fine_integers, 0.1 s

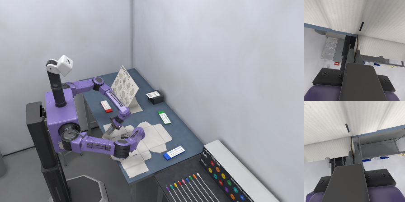R 360 -174 872, -70 -8 -71, 11 -99 1, 7. L 333 67 873, -70 -8 -71, 11 -99 0, 7. Base. Camera 113 -1267 2222, 31 73 -61, 93 -36 4
35992,-17430,87189,28584,1560,-11752,728,33270,6659,87327,28635,1632,-11733,694,0,0,0

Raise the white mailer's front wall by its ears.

38750,-17002,85525,27952,1537,-13113,675,35908,6871,85512,27976,1644,-13068,617,1,0,-1
